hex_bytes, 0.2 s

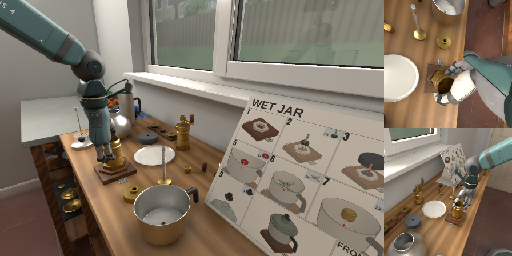R -240 266 521, -6 80 60, 8 60 -80, 60, tips 15 9 124, 24 84 125, 6 85 125. Base. Camera 1152, 1 36 93, 100 -2 0

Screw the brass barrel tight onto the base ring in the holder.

7F98027F97FEA9DB75861800800800800800800800800800800800800
